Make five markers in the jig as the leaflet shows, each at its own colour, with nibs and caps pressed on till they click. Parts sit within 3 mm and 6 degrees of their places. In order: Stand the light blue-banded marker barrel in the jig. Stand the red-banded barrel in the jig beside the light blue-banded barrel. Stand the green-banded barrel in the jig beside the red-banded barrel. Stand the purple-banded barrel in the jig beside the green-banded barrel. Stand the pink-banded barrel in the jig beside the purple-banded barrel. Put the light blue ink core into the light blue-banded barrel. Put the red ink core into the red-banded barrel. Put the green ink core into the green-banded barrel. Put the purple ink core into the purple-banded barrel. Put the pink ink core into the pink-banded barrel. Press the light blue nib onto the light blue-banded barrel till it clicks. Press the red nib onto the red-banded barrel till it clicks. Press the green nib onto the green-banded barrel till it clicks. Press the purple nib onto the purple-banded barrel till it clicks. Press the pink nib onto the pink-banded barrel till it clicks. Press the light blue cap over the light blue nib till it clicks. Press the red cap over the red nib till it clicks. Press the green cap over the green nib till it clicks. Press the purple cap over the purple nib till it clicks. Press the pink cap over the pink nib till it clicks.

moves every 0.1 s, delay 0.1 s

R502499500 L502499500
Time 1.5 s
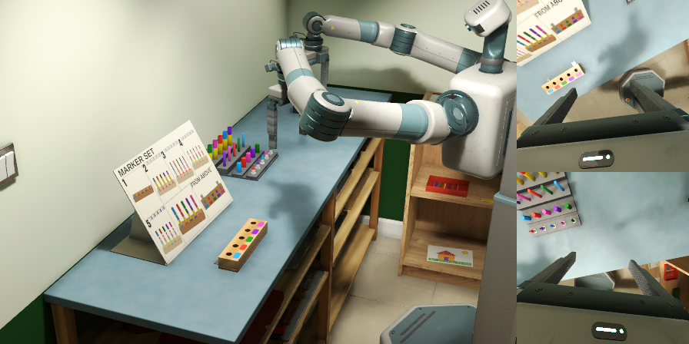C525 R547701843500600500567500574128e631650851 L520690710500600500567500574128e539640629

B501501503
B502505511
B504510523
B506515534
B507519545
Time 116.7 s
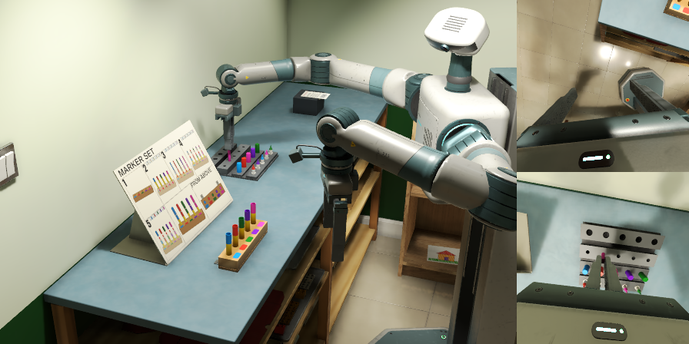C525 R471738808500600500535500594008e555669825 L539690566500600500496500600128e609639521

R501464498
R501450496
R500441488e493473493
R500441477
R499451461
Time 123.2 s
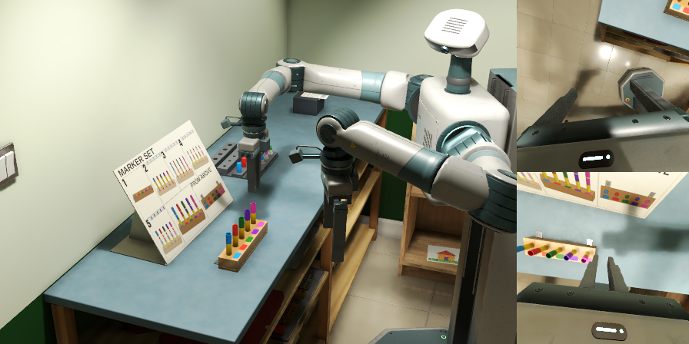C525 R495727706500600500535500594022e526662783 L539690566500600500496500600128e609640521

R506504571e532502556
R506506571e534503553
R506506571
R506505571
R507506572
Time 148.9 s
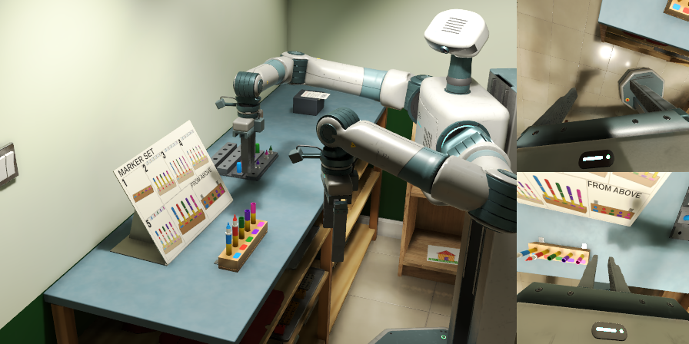C525 R491715715499600499536501593025e528657789 L539690566500600500496500600128e609640521

R513511568
R512511568
R512512568
R512512568
R512511569
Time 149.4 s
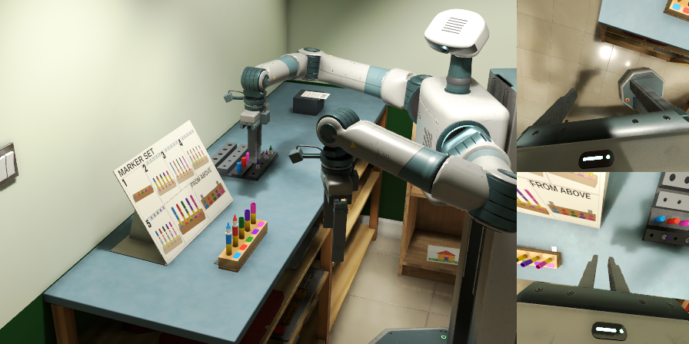C525 R496721747500600499536501593025e547662816 L539690566500600500496500600128e609640521

R513511568
R513511568e543504536
R513512568
R512511568
R512511568
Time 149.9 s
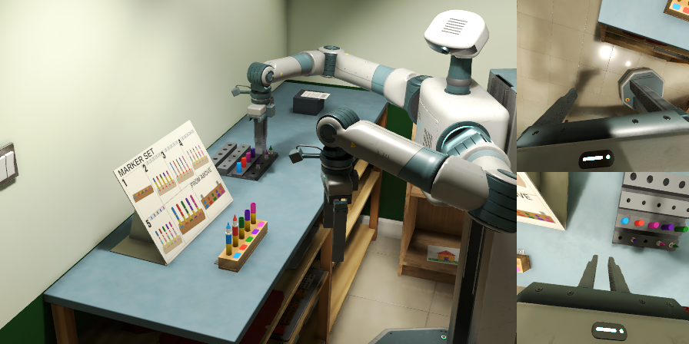C525 R500726774500600499536501593025e562664830 L539690566500600500496500600128e609640521

R512511568
R512511567
R512512567
R512513567e535501516
R512514567
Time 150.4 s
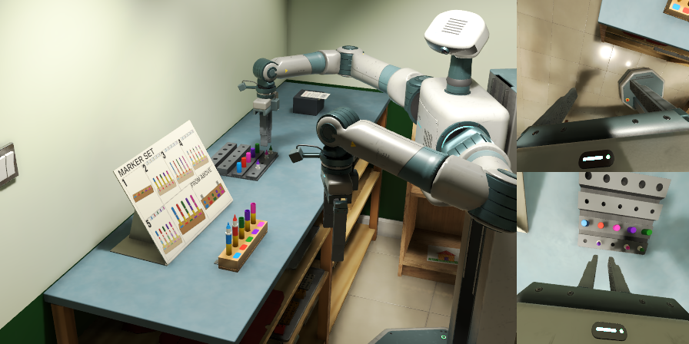C525 R505731803500600499536501593025e580667840 L539690566500600500496500600128e609640521

R512516565
R511520558
R509521548
R506520531
R504517517
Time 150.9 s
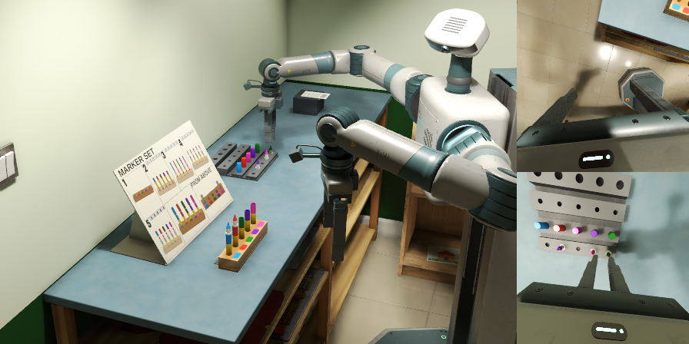C525 R509740829500600499536501593025e592668845 L539690566500600500496500600128e609640521

R502510506
hold
hold
hold
hold
R501499499
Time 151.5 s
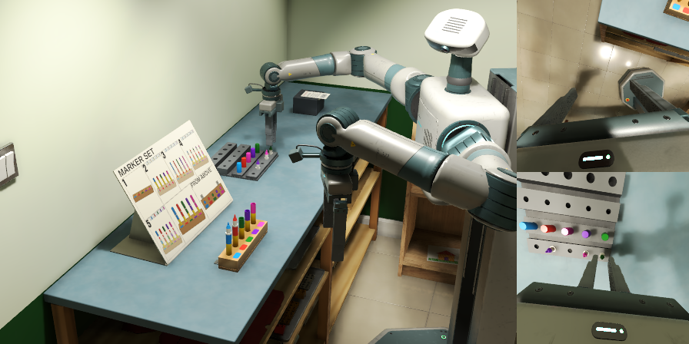C525 R509743831500600500536500593025e593669845 L539690566500600500496500600128e609640521

R500499498
hold
R500499498
hold
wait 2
R501505500
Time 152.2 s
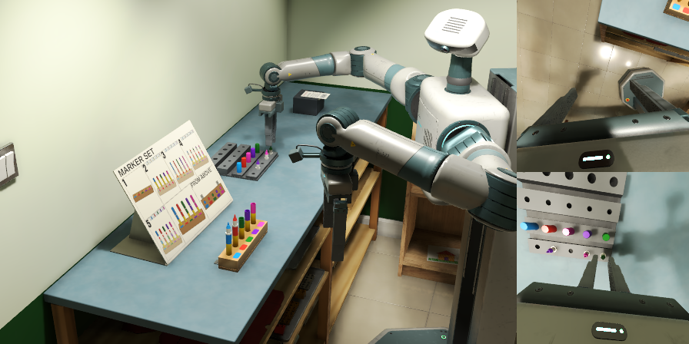C525 R509743831500600500536500593025e593669845 L539690566500600500496500600128e609640521

R501512500
R501519500
R501521500
R501517500
R501511500
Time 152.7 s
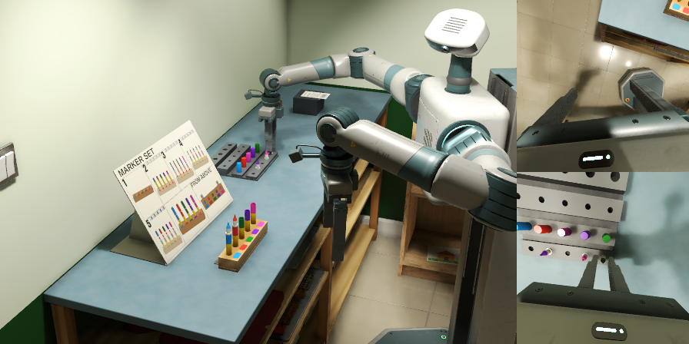C525 R509750831500600500536500593025e592670845 L539690566500600500496500600128e609640521

R501505500
hold
hold
R501499500500500500475
hold
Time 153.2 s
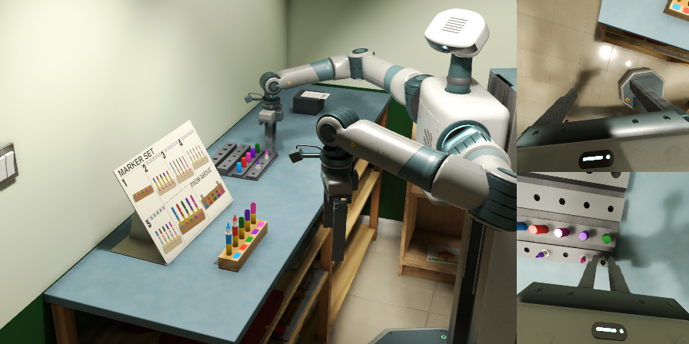C525 R509752831500600500536500593022e592671845 L539690566500600500496500600128e609640521

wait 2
R501498499
R501491499
R501482498
R499467494
R496456486
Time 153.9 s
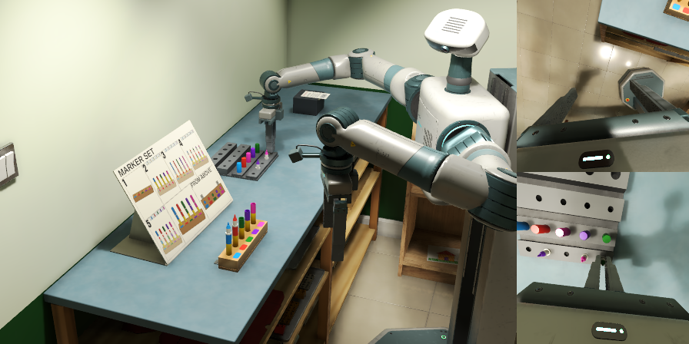C525 R509750831500600500536500593011e592670845 L539690566500600500496500600128e609640521

R491454471e484489496
R486460456
R482471445
R480481439
R482488436
